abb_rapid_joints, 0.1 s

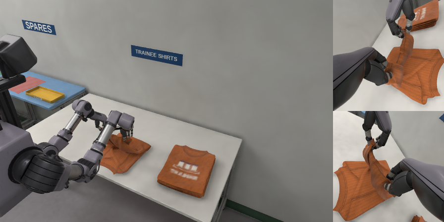R joints 38 -16 81 7 -89 -33, 631 -81 988, -1 0 -100, 75 66 0, 0, tips 16 44 122, 22 60 125, 5 59 125, -11 53 122, -30 54 109. L joints 38 -16 82 8 -89 -32, 631 85 988, -1 -1 -100, -76 65 0, 0, tips 16 -45 121, 22 -60 125, 5 -58 125, -11 -53 122, -30 -55 109. Torso joints 496. Base. Camera -263 -807 1900, 76 38 -53, 46 -89 2
T_ROB_R: MoveAbsJ [37.8,-16.5,81.4,7.1,-89.3,-32.5], vmax, fine, tool0;
T_ROB_R: g_MoveTo 0.1;
T_ROB_R: Set_thumb [15.6,44.0,122.1];
T_ROB_R: Set_index [21.6,59.6,125.4];
T_ROB_R: Set_middle [5.0,58.6,124.9];
T_ROB_R: Set_ring [-11.3,53.1,121.9];
T_ROB_R: Set_little [-29.6,54.4,109.3];
T_ROB_L: MoveAbsJ [37.7,-15.9,81.8,7.7,-89.5,-32.0], vmax, fine, tool0;
T_ROB_L: g_MoveTo 0.0;
T_ROB_L: Set_thumb [15.7,-44.9,121.5];
T_ROB_L: Set_index [21.6,-60.1,125.3];
T_ROB_L: Set_middle [5.0,-58.1,124.9];
T_ROB_L: Set_ring [-11.3,-52.9,121.8];
T_ROB_L: Set_little [-29.7,-54.7,109.4];
Set_torso [496.3];
Set_base [0.0,0.0,0.0];

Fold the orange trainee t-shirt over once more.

T_ROB_R: MoveAbsJ [37.9,-16.0,81.8,8.5,-88.1,-32.4], vmax, fine, tool0;
T_ROB_R: g_MoveTo 0.0;
T_ROB_R: Set_thumb [18.6,66.9,110.2];
T_ROB_R: Set_index [20.5,43.0,118.9];
T_ROB_R: Set_middle [5.0,50.2,121.0];
T_ROB_R: Set_ring [-11.4,52.8,121.8];
T_ROB_R: Set_little [-29.8,54.3,109.3];
T_ROB_L: MoveAbsJ [37.9,-15.3,82.1,9.4,-88.2,-32.1], vmax, fine, tool0;
T_ROB_L: Set_thumb [18.7,-66.4,110.4];
T_ROB_L: Set_index [20.6,-43.5,118.9];
T_ROB_L: Set_middle [5.0,-51.1,121.4];
T_ROB_L: Set_ring [-11.4,-52.8,121.9];
T_ROB_L: Set_little [-29.9,-54.6,109.4];
Set_base [-0.1,0.0,0.0];
